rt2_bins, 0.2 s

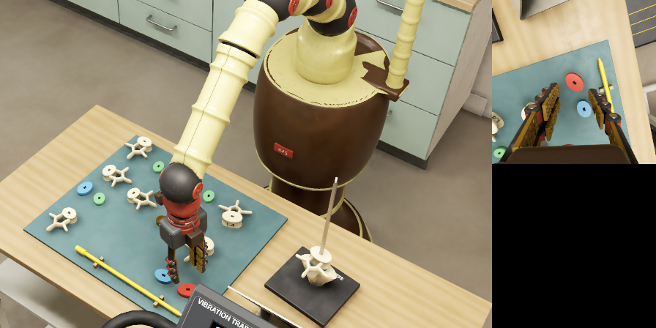R 743 78 95, -2 2 -100, 97 -26 -3, 49. Base. Camera 1500 678 1417, -60 -37 -72, -57 82 5

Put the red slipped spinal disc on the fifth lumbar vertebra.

0 133 127 116 125 128 139 161 128 128 128
